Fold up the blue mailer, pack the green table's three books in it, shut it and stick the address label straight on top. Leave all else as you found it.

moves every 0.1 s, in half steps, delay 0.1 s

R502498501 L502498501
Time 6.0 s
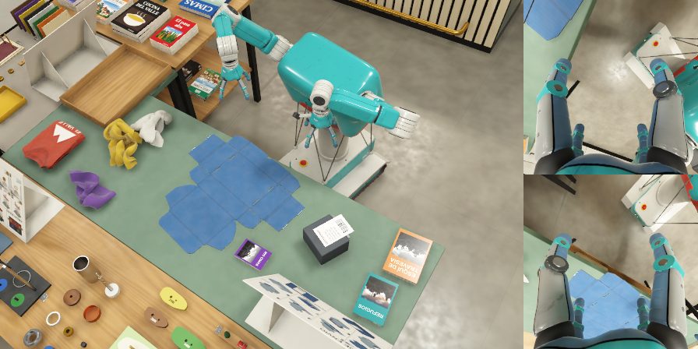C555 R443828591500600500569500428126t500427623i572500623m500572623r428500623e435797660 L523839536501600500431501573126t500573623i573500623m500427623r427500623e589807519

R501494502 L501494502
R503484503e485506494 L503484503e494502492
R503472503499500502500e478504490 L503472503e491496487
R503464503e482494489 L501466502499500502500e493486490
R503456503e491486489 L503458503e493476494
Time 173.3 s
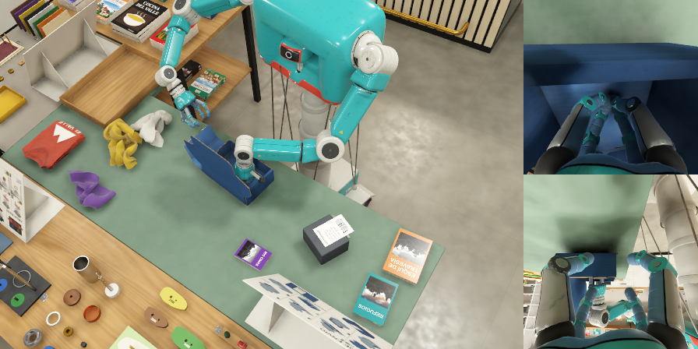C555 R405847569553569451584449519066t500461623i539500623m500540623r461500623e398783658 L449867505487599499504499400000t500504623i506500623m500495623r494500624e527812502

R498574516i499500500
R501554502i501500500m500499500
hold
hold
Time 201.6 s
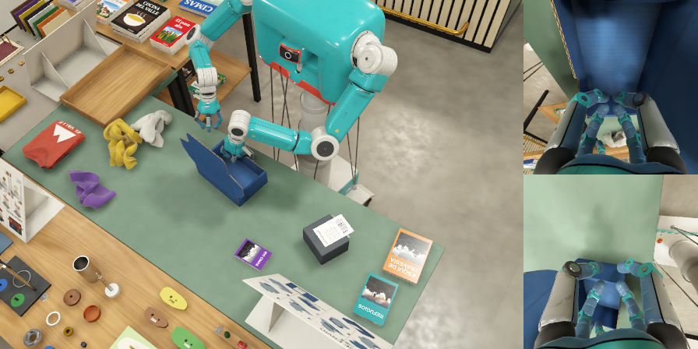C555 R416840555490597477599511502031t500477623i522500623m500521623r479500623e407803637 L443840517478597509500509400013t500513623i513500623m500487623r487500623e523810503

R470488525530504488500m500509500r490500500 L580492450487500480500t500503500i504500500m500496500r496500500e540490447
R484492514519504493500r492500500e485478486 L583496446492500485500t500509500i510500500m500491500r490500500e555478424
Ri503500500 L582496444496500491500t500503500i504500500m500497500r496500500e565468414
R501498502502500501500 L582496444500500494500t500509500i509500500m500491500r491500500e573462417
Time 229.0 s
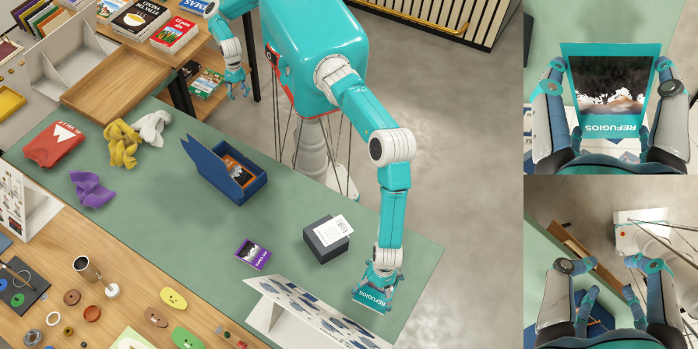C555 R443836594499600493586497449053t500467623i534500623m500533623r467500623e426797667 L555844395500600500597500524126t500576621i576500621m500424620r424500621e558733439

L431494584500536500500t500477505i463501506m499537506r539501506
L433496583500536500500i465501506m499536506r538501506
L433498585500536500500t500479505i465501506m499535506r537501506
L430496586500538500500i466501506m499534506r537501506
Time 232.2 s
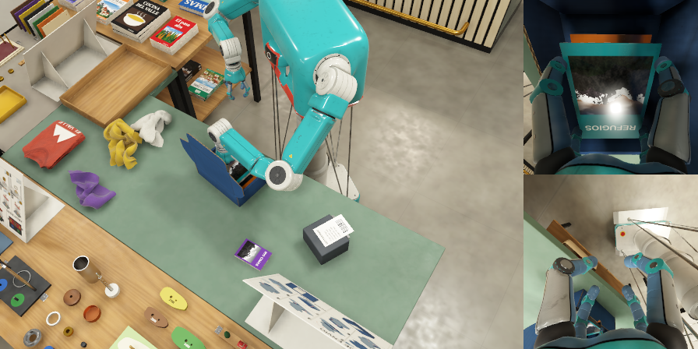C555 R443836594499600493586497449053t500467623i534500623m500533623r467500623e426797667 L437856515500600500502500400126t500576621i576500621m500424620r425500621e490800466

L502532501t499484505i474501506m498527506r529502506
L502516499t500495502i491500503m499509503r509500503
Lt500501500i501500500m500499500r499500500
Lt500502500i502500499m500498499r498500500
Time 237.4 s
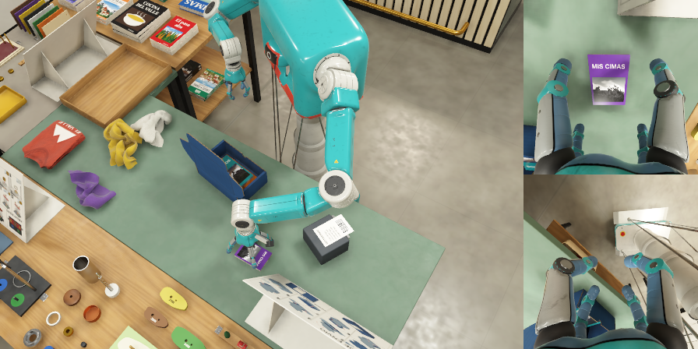C555 R443836594499600493586497449053t500467623i534500623m500533623r467500623e426797667 L458854433500600500520500402126t500572623i573500623m500427623r427500623e527779437

L507552506500502500500
L503538503
L502522501
hold
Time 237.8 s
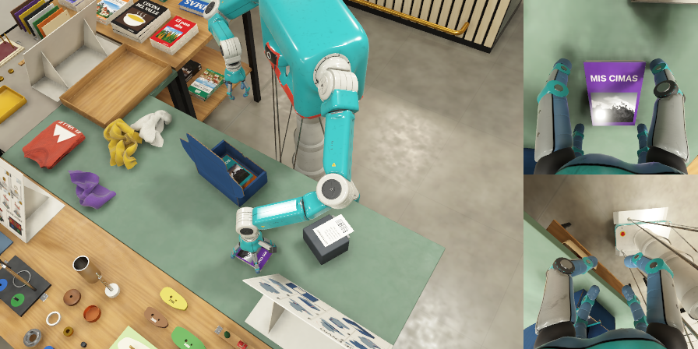C555 R443836594499600493586497449053t500467623i534500623m500533623r467500623e426797667 L459866434500600500519500402126t500572623i573500623m500427623r427500623e526785440

hold
Lt500495500i496500500m500504500r504500500
Lt500489500i489500500m500511500r512500500
Lt500493502i490500503m500510503r510500503
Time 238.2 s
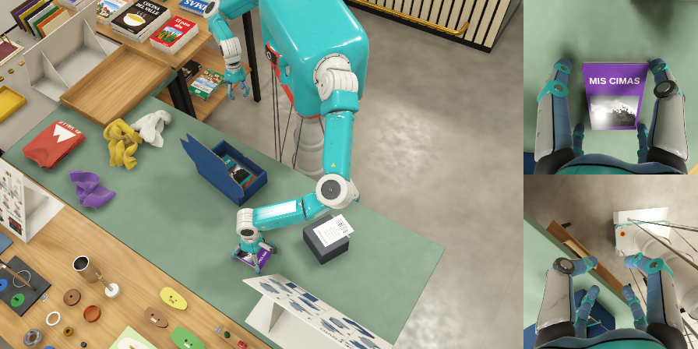C555 R443836594499600493586497449053t500467623i534500623m500533623r467500623e426797667 L460868434500600500519500402126t500572623i572500623m500428623r428500623e526786440

Lt500484503i475500504m500525504r525500504
Lt500474502i460500500m500540500r539500500
Lt500472500i459500497m500541497r541500497
Lr539500496
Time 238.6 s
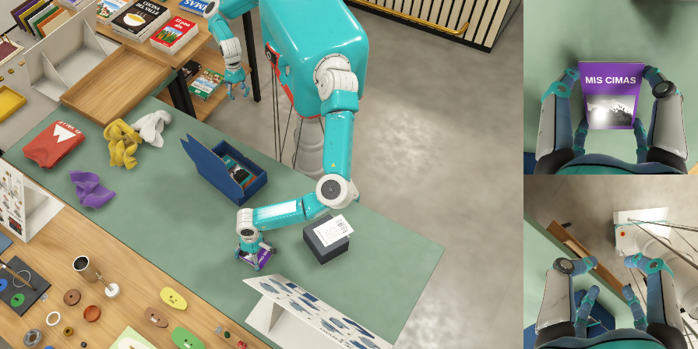C555 R443836594499600493586497449053t500467623i534500623m500533623r467500623e426797667 L460867434500600500519500402105t500560625i558500626m500441626r441500626e526786440

hold
Lm500538496
hold
hold
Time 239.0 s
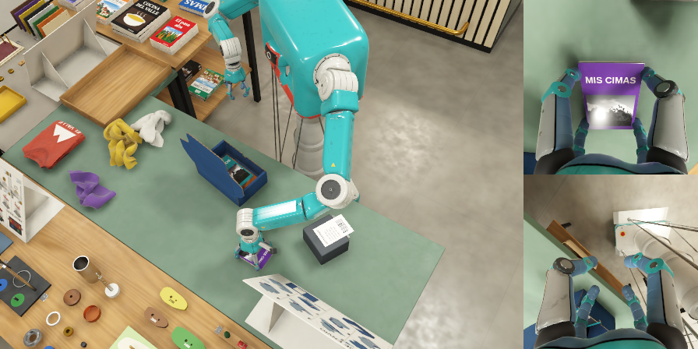C555 R443836594499600493586497449053t500467623i534500623m500533623r467500623e426797667 L460867434500600500519500402103t500559625i557500626m500442626r442500626e526786440

L500480500
L500458500
L500436500
L499422502
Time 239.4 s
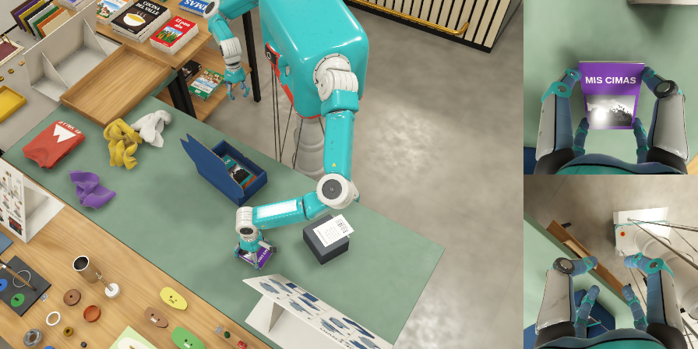C555 R443836594499600493586497449053t500467623i534500623m500533623r467500623e426797667 L459863433500600500519500402103t500559625i557500626m500442626r442500626e527783439

L500412500
L502412501
L502440501
hold
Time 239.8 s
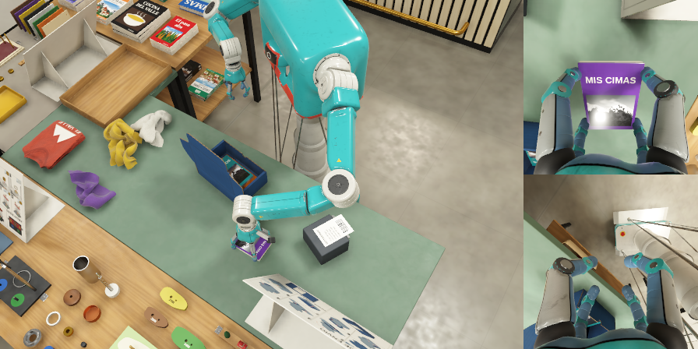C555 R443836594499600493586497449053t500467623i534500623m500533623r467500623e426797667 L459846434500600500519500402103t500559625i557500626m500442626r442500626e530774435

hold
hold
L499452502
L499408502
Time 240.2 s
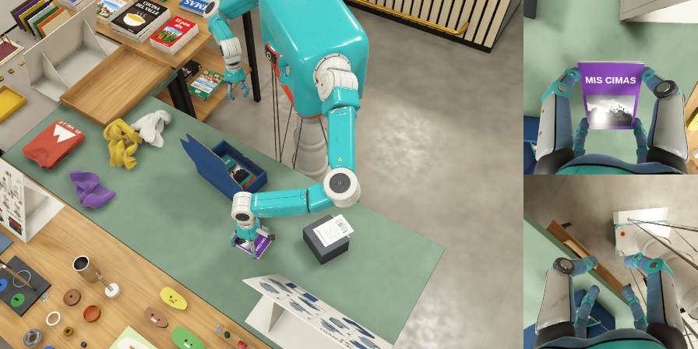C555 R443836594499600493586497449053t500467623i534500623m500533623r467500623e426797667 L460844433500600500519500402103t500559625i557500626m500442626r442500626e530773435

L500390500
L502392501
L502392501
L501392502502500501500
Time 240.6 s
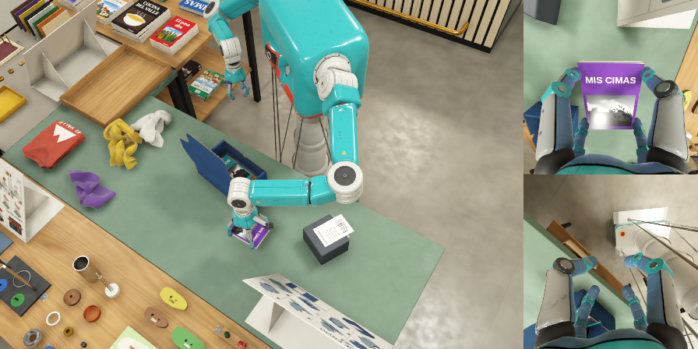C555 R443836594499600493586497449053t500467623i534500623m500533623r467500623e426797667 L459823434500600500519499402103t500559625i557500626m500442626r442500626e532762433

L501396511
L503400526500502500500
L506420554500506500500
L510444577502510501500
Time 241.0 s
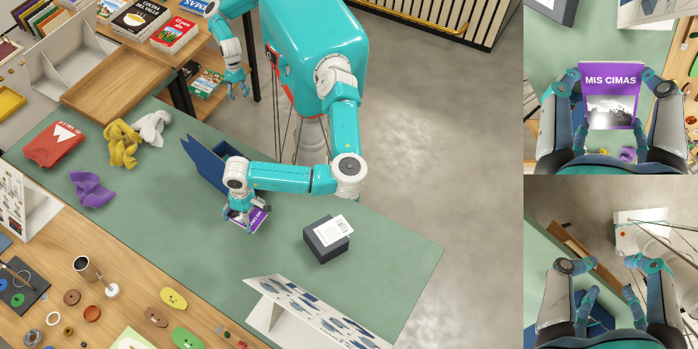C555 R443836594499600493586497449053t500467623i534500623m500533623r467500623e426797667 L460800436500600500518500402103t500559625i557500626m500442626r442500626e532753432

L513470595501512502500
L513488603501512502500
L512496605502512501500
L512498605502512501500
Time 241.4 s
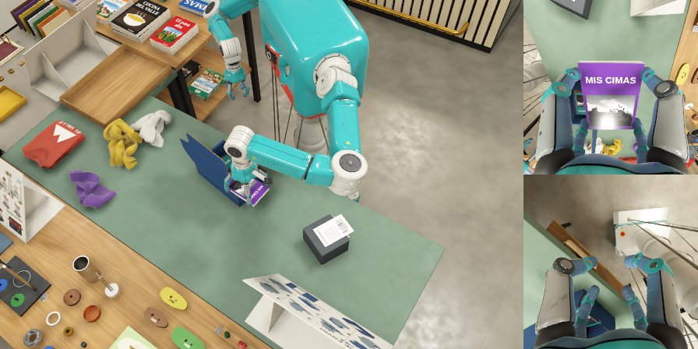C555 R443836594499600493586497449053t500467623i534500623m500533623r467500623e426797667 L462793456499600500510500401103t500559625i557500626m500442626r442500626e530751432

L513498603502512501500
L512498605502512501500
L512496605501512502500e435512509
L510498607503514503500e425500516
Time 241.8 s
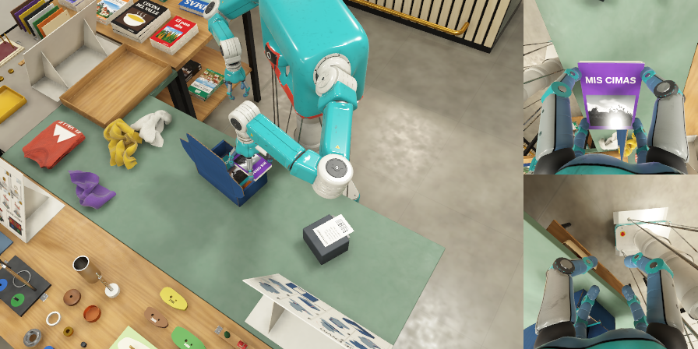C555 R443836594499600493586497449053t500467623i534500623m500533623r467500623e426797667 L465793478498600501501501400103t500559625i557500626m500442626r442500626e520756433

L502498604504514501500e410506525
L492498604502512501500e398502532
L489500605502512501500e392500545
L491508606502514501500i463499496r538499496
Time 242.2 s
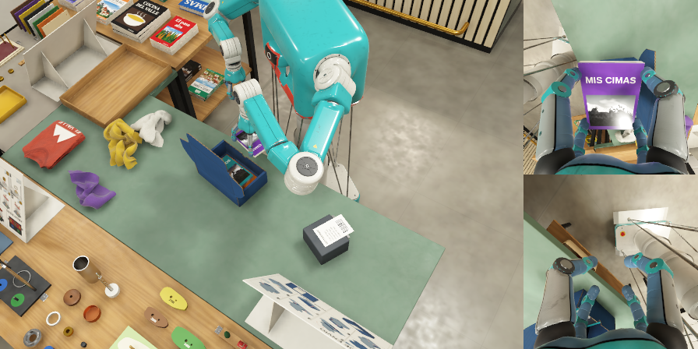C555 R443836594499600493586497449053t500467623i534500623m500533623r467500623e426797667 L465793501497600502491502400103t500559625i557500626m500442626r442500626e500756438

L496534595501516502500i463499496r538499496
L502562575501516502500i463499496r538499496
L508584546501514502500i463499496r538499496
L512594516501512502500i463499496m499538496r538499496
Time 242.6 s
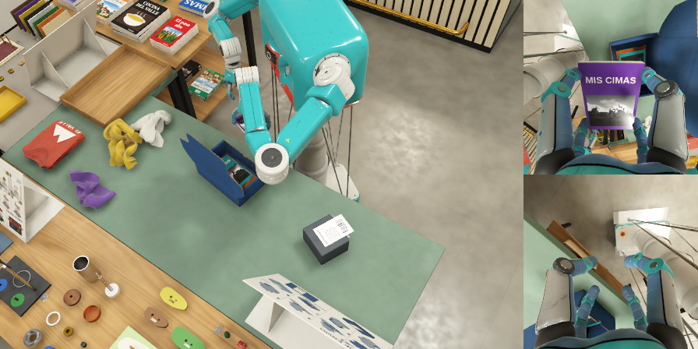C555 R443836594499600493586497449053t500467623i534500623m500533623r467500623e426797667 L464801521496600503480502402103t500559625i557500626m500442626r442500626e481763451

L523600500501514502500i463499496m499538496r538499496
L528604495501514502500i463499496m499538496r538499496
L524604496501512502500i463499496m499538496r538499496
L518594497499510502500i463498496m499538496r538499496
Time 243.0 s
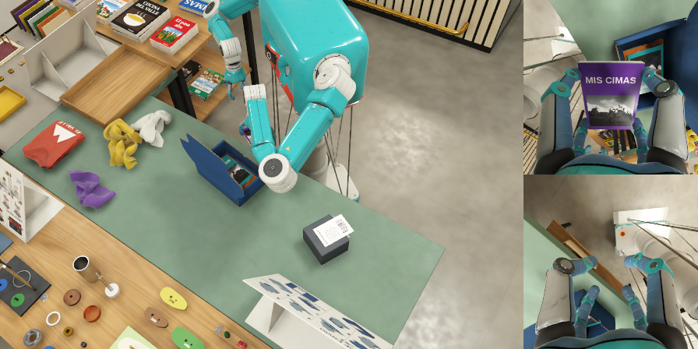C555 R443836594499600493586497449053t500467623i534500623m500533623r467500623e426797667 L468823523495600505470503405103t500559625i557500626m500442626r442500626e487777451

L509556496499508502500i463498496m499538496r538498496
L504516499i463498496m499538496r538498496
Li463498496m499538496r538498496
Li463498496m499538496r538498496
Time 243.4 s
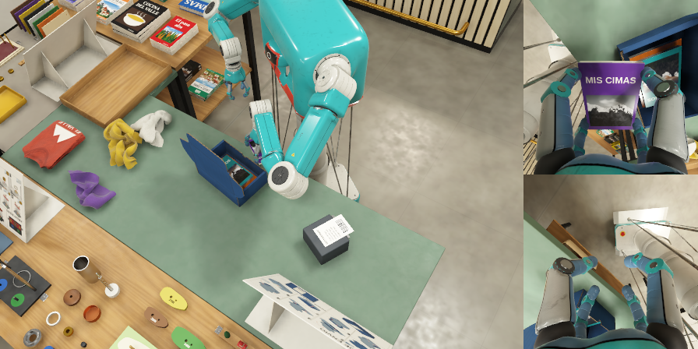C555 R443836594499600493586497449053t500467623i534500623m500533623r467500623e426797667 L470837523494600505465503407103t500559625i557500626m500442626r442500626e493784450

Li463498496m499538496r538498496
Li463498496m499538496r538498496
Li463498496m499538496r538498496 B500500504
Li463498496m499538496r538498496 B500500514
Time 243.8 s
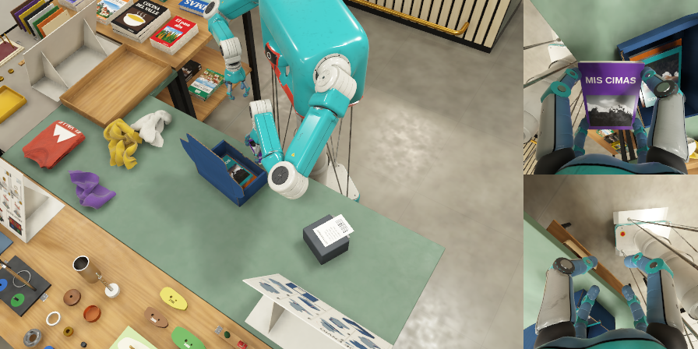C555 R443836594499600493586497449053t500467623i534500623m500533623r467500623e426797667 L470836523494600505465503407103t500559625i557500626m500442626r442500626e493784450

Li463498496m499538496r538498496 B500500530
Li463498496m499538496r538498496 B500501545
Li463498496m499538496r538498496 B500502557
R499498498 Li463498496m499538496r538498496 B500503565
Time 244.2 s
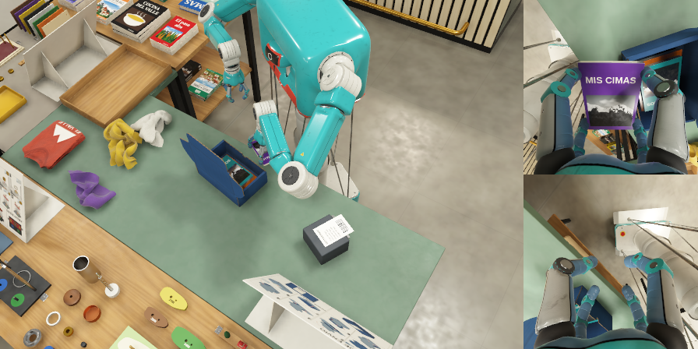C555 R442836589500600492590497456053t500467623i534500623m500533623r467500623e419797661 L474836520494600505472503404103t500559625i557500626m500442626r442500626e502784450

L502498501500498500500i463498496m499538496r538498496 B500505570
L502498501i463498496m499538496r538498496 B501507570
Li463498496m499538496r538498496 B501509567
Li463498496m499538496r538498496 B500511558
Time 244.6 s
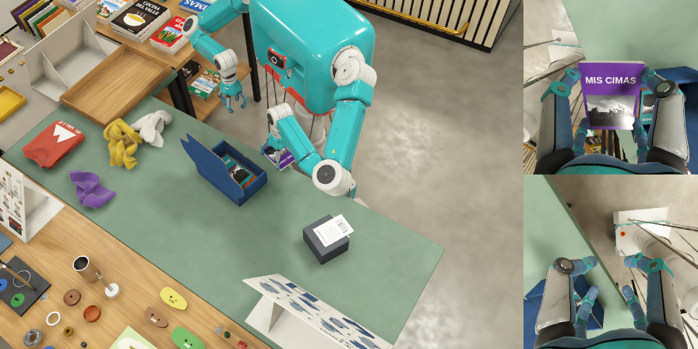C555 R440836575501600493597497475053t500467623i534500623m500533623r467500623e403797641 L486836515493600504493503400103t500559625i557500626m500442626r442500626e528784451

Li463498496m499538496r538498496 B499513545
Li463498496m499538496r538498496 B498515532
Li463498496m499538496r538498496 B497517518
Li463498496m499538496r538498496
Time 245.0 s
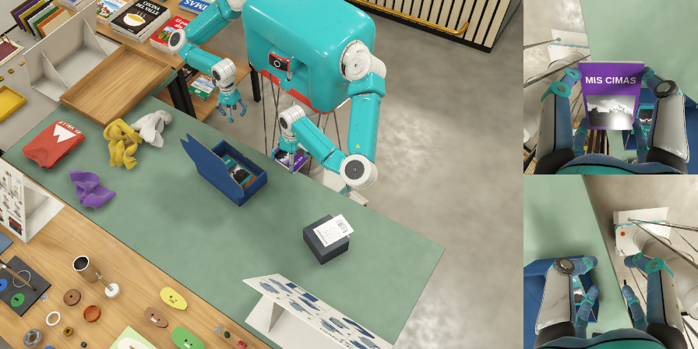C555 R440836564502600493599497490053t500467623i534500623m500533623r467500623e394797624 L494836511493600503508503400103t500559625i557500626m500442626r442500626e545784455

L501496502500502500500i463498496m499538496r538498496
Li463498496m499538496r538498496
Li463498496m499538496r538498496
Li463498496m499538496r539498496
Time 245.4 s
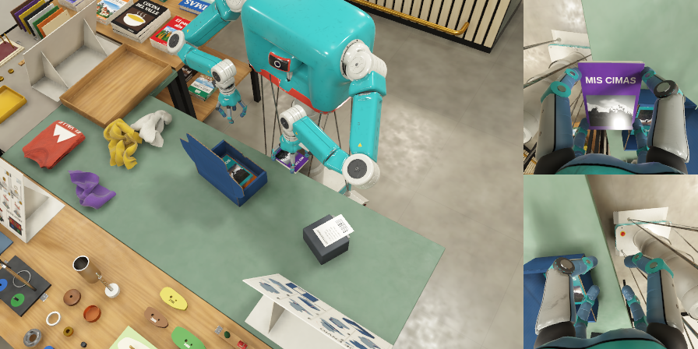C555 R440836564502600493600497491053t500467623i534500623m500533623r467500623e393797623 L495836511493600503508503400103t500559625i557500626m500442626r442500626e546784455

L500498500i463498496m499538496r539498496
Li463498496m499538496r539498496
Li463498496m499538496r539498496
Li463498496m499538496r539498496
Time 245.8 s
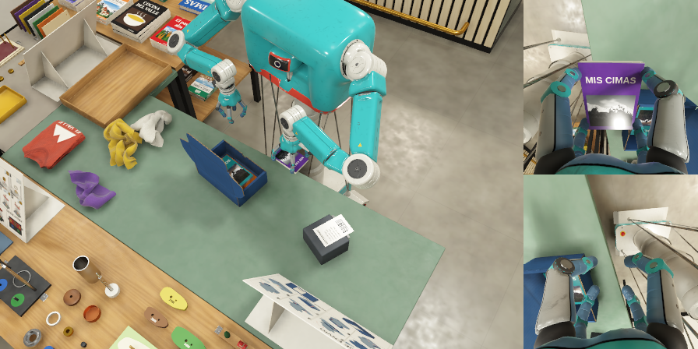C555 R440836564503600493600497491053t500467623i534500623m500533623r467500623e393797623 L495837511493600503508503400103t500559625i557500626m500442626r442500626e546784455

Li463498496m499538496r539498496
R490498512501498502500 Li463498496m499538496r539498496 B500500500
R465498536503492503500 Li463498496m499538496r539498496
R443498557505488505500 Li463498496m498538496r539498496
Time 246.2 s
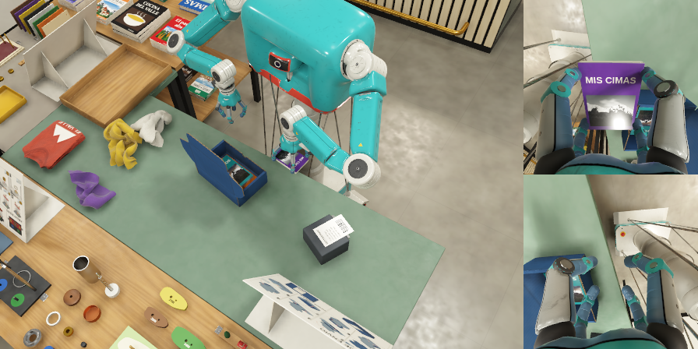C555 R439836564502600493600498491053t500467623i534500623m500533623r467500623e392796623 L495836511493600503508503400103t500559625i557500626m500442626r442500626e546784455

R437496570506488508500 Li463498496m498538496r539498496
R448496558505488505500 Li463498496m498538496r539498496
R474496528 Li463498496m498538496r539498496
R492498506 Li463498496m498538496r539498496
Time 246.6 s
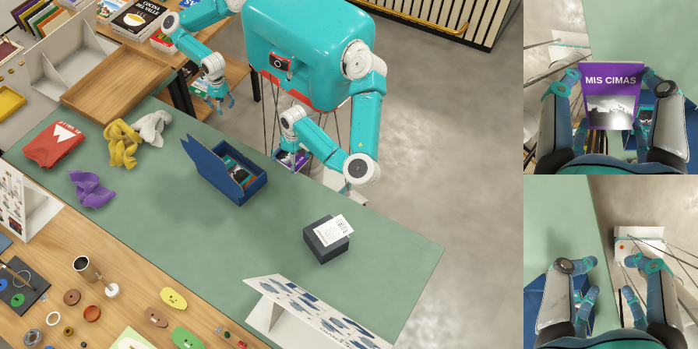C555 R427836577498600497600502501053t500467623i534500623m500533623r467500623e388786639 L495836511493600503508503400103t500559625i557500626m500442626r442500626e546784455

Li464498496m498538496r539498496
Li464497496m498538496r539497496
L490500491i463497496m498538496r539497496
L461508460499502498500i463497496m498538496r539497496
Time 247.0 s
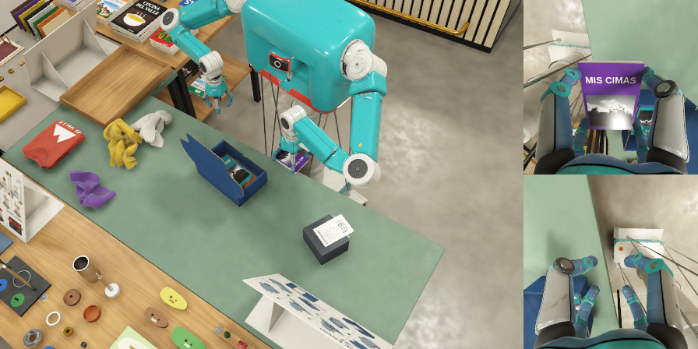C555 R426836578498600497600502501053t500467623i534500623m500533623r467500623e388785641 L495837511493600503508503400103t500559625i557500626m500442626r442500626e547784455

L439514437499504496500i463497496m498538496r539497496
L427516436499504496500i463497496m498538496r539497496
L419514455497504497500i463497496m498538496r539497496
L414512488497504497500i463497496m498538496r539497496
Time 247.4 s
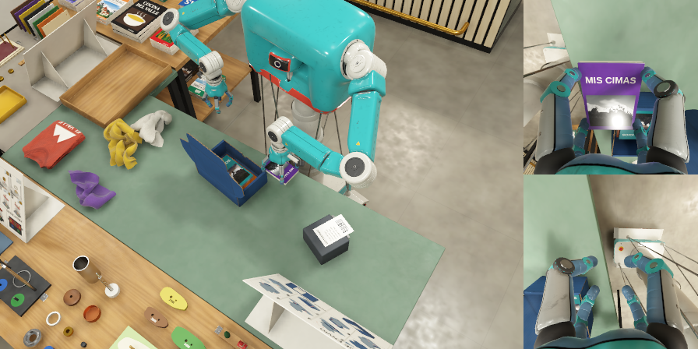C555 R426836578498600497600502501053t500467623i534500623m500533623r467500623e388785641 L483840500496600502506502400103t500559625i557500626m500442626r442500626e542781455

L412508523497504495500i463497496m498538496r539497496
L417504552499504496500i463497496m498538496r539497496
L423502561499504498500i463497496m498538496r539497496
L421504559i463497496m498538496r539497496
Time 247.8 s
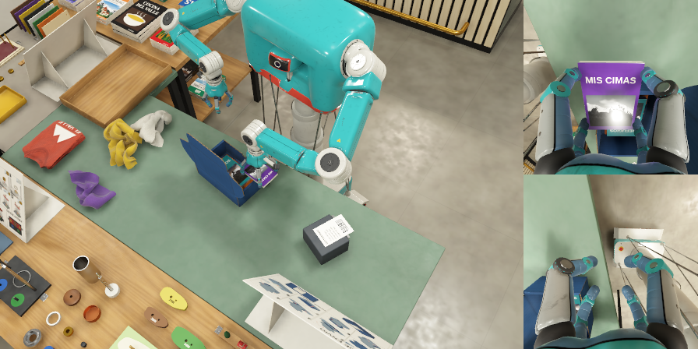C555 R426836578498600497600502501053t500467623i534500623m500533623r467500623e388785641 L464843503499600501503501400103t500559625i557500626m500442626r442500626e524782461

L415506551498502499500i463497496m498538496r539497496
L410508541i463497496m498538496r539497496
L419516529i463497496m498538496r539497496
L446530514i463497496m498538496r539497496
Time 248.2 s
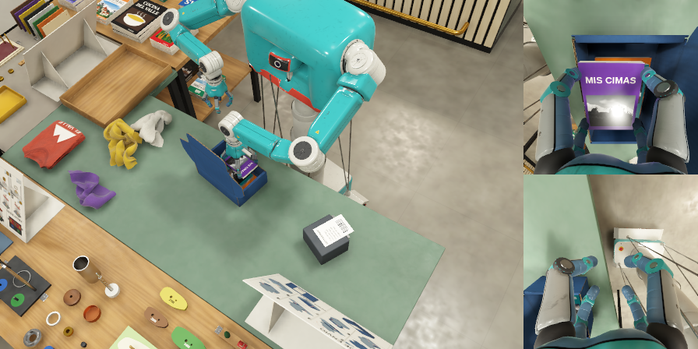C555 R426836578498600497600502501053t500467623i534500623m500533623r467500623e388785641 L445845514501600500501500400103t500559625i557500626m500442626r442500626e505783475

L473542501i463497496m498538496r539497496
L489548495i463497496m498538496r539497496
L497546497i463497496m498538496r539497496
L500536500i463497496m498538496r539497496
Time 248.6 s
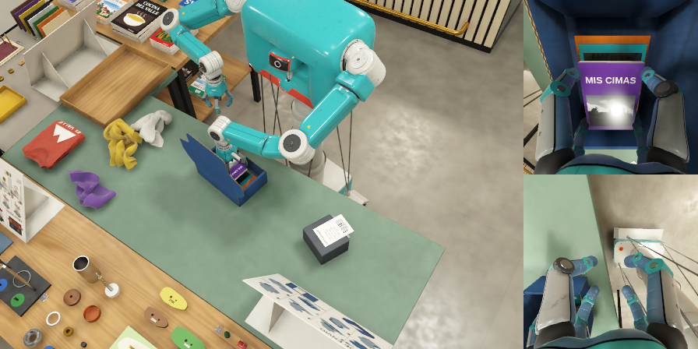C555 R426836578498600497600502501053t500467623i534500623m500533623r467500623e388785641 L437854515500600500501500400103t500559625i557500626m500442626r442500626e500786483

L501522502t500479500i467497498m498534498r535497498
L502510501t500481500i470497499m498531499r532497499
Lt500489501i482498501m499519501r519498501
Lt500498500i497500500m500503500r503500500
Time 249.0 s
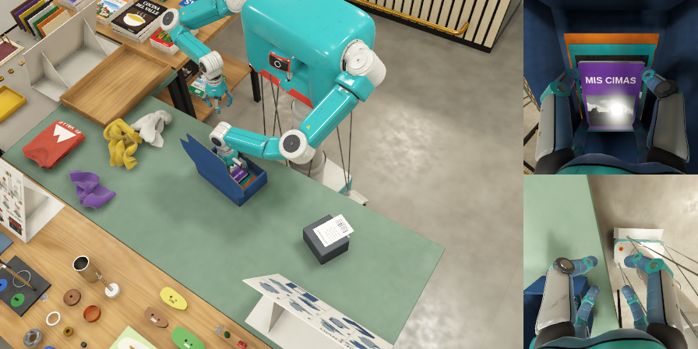C555 R426836578498600497600502501053t500467623i534500623m500533623r467500623e388785641 L437860515500600500501500400104t500559625i557500626m500442626r442500626e500789485

Lt500501500i501500500m500499500r499500500
Lt500502500i502500500m500498500r498500500
Lt500503500i503500501m500497501r497500501
Lt500503500i503500501m500497501r497500501
Lt500503500
Lm500501500r500500501
Lr503500500
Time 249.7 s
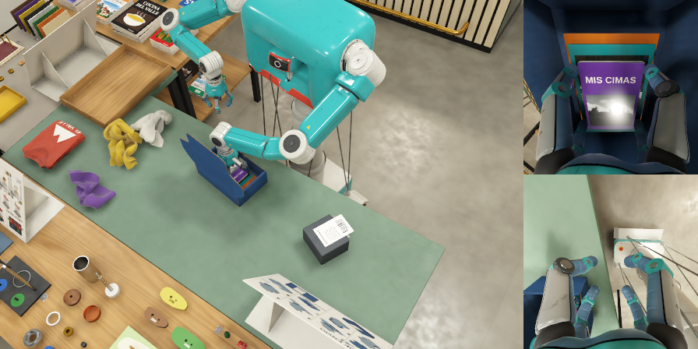C555 R426836578498600497600502501053t500467623i534500623m500533623r467500623e388785641 L437860515500600500501500400115t500564625i563500626m500437626r436500626e500789485

Lt500499500r504500500
Lm500501500
hold
hold
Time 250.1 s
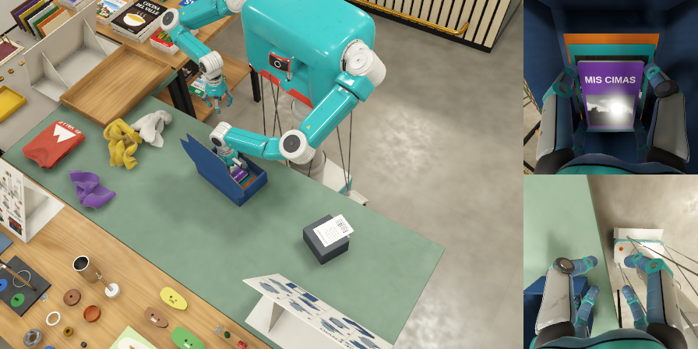C555 R426836578498600497600502501053t500467623i534500623m500533623r467500623e388785641 L437860515500600500501500400113t500564625i563500626m500438626r439500626e500789485

L499480502
L499462502m500502500
L500450500i499500500r502500499
L504444499i497500500r502500500
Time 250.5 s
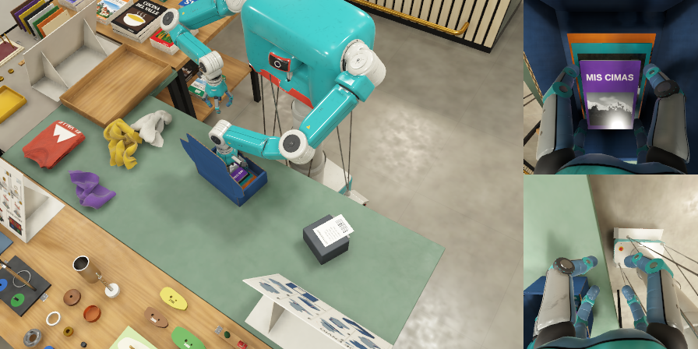C555 R426836578498600497600502501053t500467623i534500623m500533623r467500623e388785641 L437856515500600500501500400113t500564625i563500626m500438626r439500626e500787483

L518440497
L536440491i497500499r502500500
L563456484m500502500r503500500
L585476478t500499499i506500497m500493498r494500498
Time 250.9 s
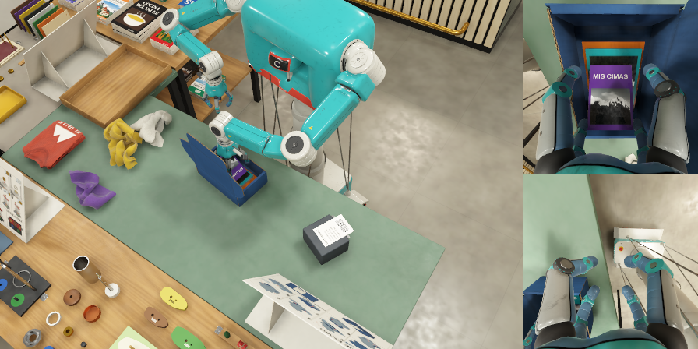C555 R426836578498600497600502501053t500467623i534500623m500533623r467500623e388785641 L441844514500600500501500400112t500564625i560500626m500439626r439500626e503783477

L589488471t500498499i507500498m500496499r496500499
L579490468500500500500t500493500i498500501m500505501r505500501
L580492460498500499500t500483501i479500502m500523502r522500502
L582492452498500499500t500482500i474500501m500527501r526500500
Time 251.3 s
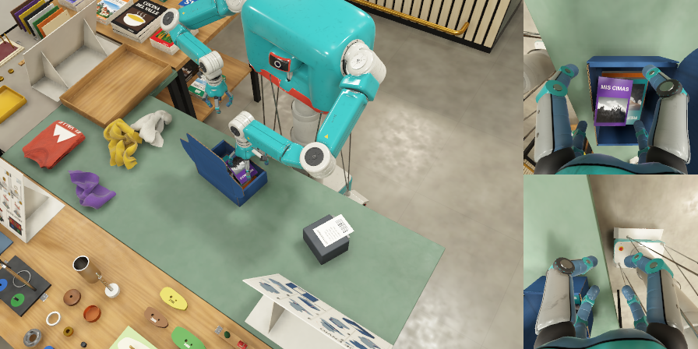C555 R426836578498600497600502501053t500467623i534500623m500533623r467500623e388785641 L459840508499600500501500400113t500561624i564500624m500435625r437500625e517783465

L583492446498500501500t500497498i501500497m500497497r498500497
L583492446t500500499i503500497m500495497r496500497
L583494446498500501500t500502499i499500497m500500497r501500498
L579494449t500496499m500506498
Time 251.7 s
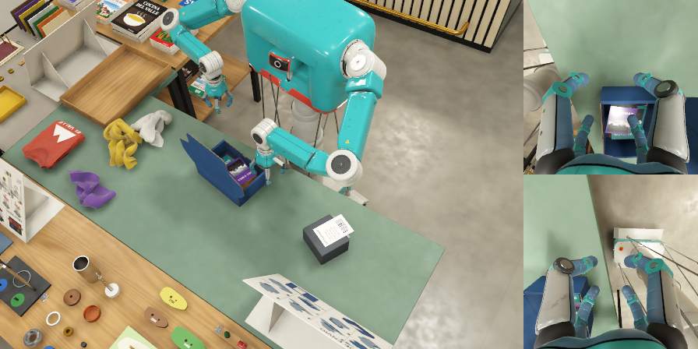C555 R426836578498600497600502501053t500467623i534500623m500533623r467500623e388785641 L477839497498600498501498400089t500550623i551500625m500448625r450500624e536780456

L550494470t500492499i490500499m500509499r510500499
L517496490t500490500i488500500m500512500r512500500
Lt500489500i488500500m500512500r512500500
L499498502t500489500i495500500m500512500r505500500
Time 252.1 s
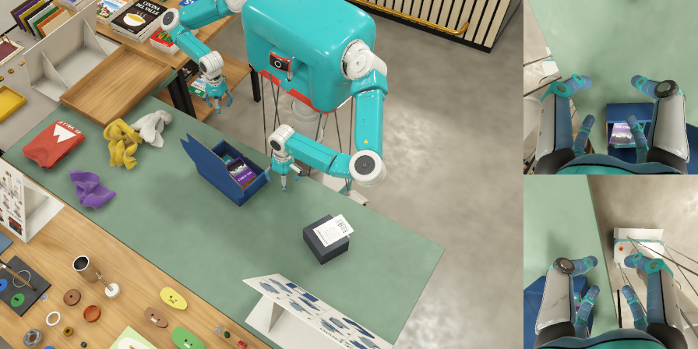C555 R426836578498600497600502501053t500467623i534500623m500533623r467500623e388785641 L488838490498600497501497400074t500543623i541500623m500456623r459500623e549776452

Lt500495500i495500500m500505500r505500500
Lt500496500m500504500
Lt500497499i492500498m500506498r508500498
R504498485t500502500i498500500m500498500r503500500 Lt500499500i499500500m500502500r502500500
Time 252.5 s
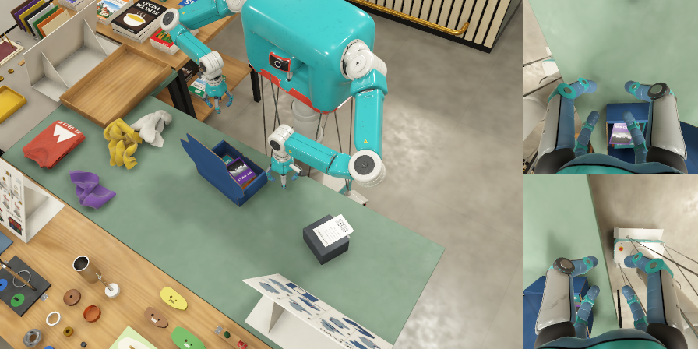C555 R426836578498600497600502501053t500467623i534500623m500533623r467500623e388785641 L488838490498600497501497400055t500534623i534500623m500466623r467500623e549776452

R514500442502502501500t500505499i492500498m500492498r508500498 Lt500495499i492500498m500508498r508500498
R522500406502506501500t500501500i499500500m500499500r501500500 Lt500500501i502500501m500499501r498500501
R524500392502506499500t500505499i493500498m500493498r507500498
R524500392501506498500t500500501i501500501m500501501r500500501
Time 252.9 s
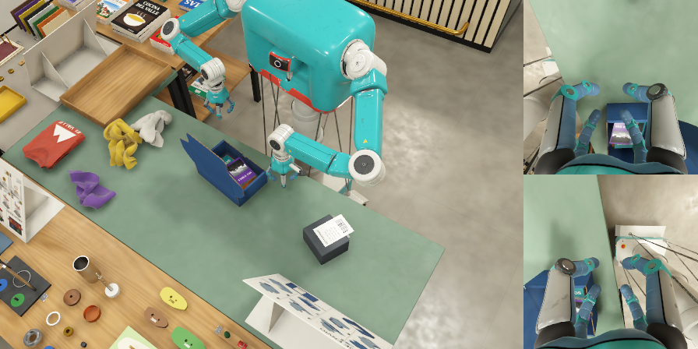C555 R428837567498600498600502499046t500470623i529500622m500529622r471500622e389790628 L488838490498600497501497400046t500531622i528500622m500472622r472500622e549776452

R525500397501506498500t500504499i495500499m500495499r506500499e520500391
R527502395500508500500t500499501i501500501m500501501r499500501e521488394
R530504394500508500500 Lm500499500r499500500
R532508399500506500500t500501500i500500501m500500501r501500500
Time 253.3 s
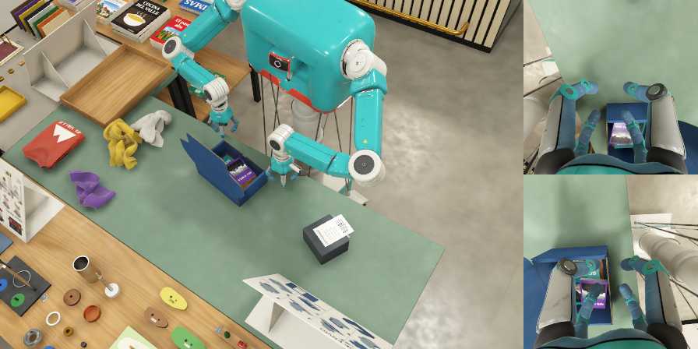C555 R434837543499600500600501494042t500472622i527500622m500527622r474500622e393791603 L488838490498600497501497400050t500532623i532500623m500469623r469500623e549776452

R536514402500508500500t500501500i500500501m500500501r499500500
R538522407498508499500t500502500i498500500m500498500r502500500
R535534418498508499500i499500500m500499500r499500500
R527548441i501500500m500501500
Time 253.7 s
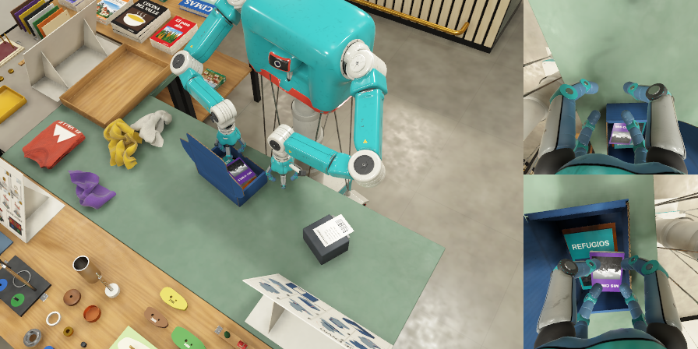C555 R442841521500600501599500489042t500472623i528500623m500528623r473500623e404791584 L488838490498600497501497400051t500532623i532500623m500468623r468500623e549776452

R514560471498502501500i501500500m500501500
R504560493t500499500
R499544502
R501526502
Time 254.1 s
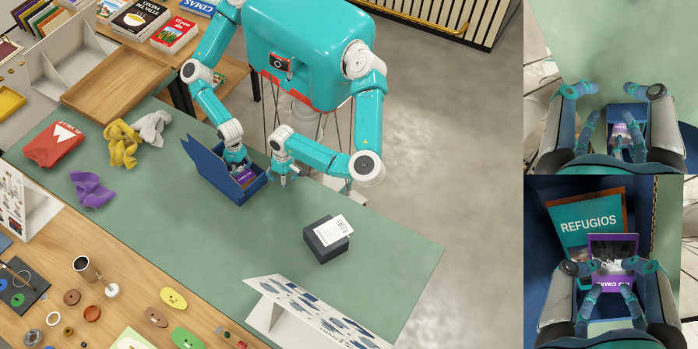C555 R445854513500600500599500486042t500473623i528500623m500528623r472500623e412794578 L488838490498600497501497400051t500532623i532500623m500468623r468500623e549776452

R501510502
hold
Rr500500501
hold
